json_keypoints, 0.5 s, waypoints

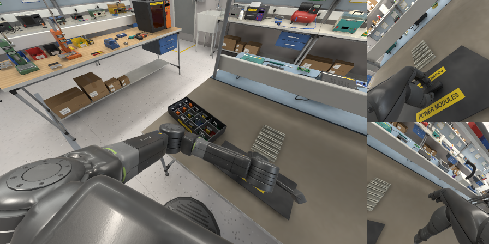R 381 -424 1173, 0 0 -100, 88 -48 0, 96, tips 15 -12 123, 21 106 124, 4 106 125, -13 107 122, -28 104 102. L 353 -170 877, 2 0 -100, -95 30 -2, 10, tips 15 -34 124, 23 -59 125, 7 -59 125, -10 -40 63, -21 -39 57. Base. Head 23 49. Camera 70 27 1422, 59 26 -76, 40 -92 -1
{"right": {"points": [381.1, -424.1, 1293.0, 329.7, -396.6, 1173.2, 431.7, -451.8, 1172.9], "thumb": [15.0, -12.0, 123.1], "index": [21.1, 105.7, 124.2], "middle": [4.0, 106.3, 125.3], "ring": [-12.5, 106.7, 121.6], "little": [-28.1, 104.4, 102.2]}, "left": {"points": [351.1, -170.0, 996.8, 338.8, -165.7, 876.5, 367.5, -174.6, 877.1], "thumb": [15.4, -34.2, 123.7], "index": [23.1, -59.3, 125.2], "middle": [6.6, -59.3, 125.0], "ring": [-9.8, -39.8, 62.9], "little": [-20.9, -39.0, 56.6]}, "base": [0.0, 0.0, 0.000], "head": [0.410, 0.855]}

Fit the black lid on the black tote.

{"right": {"points": [381.1, -424.4, 1292.8, 329.7, -397.0, 1172.9, 431.7, -452.2, 1172.7]}, "left": {"points": [366.4, -142.6, 1070.6, 359.2, -139.8, 950.5, 378.2, -146.1, 950.9], "thumb": [18.4, -61.4, 111.4], "index": [20.5, -43.1, 119.1], "middle": [5.4, -45.0, 118.5], "ring": [-9.7, -40.8, 57.2], "little": [-20.7, -39.5, 52.5]}, "head": [0.409, 0.854]}
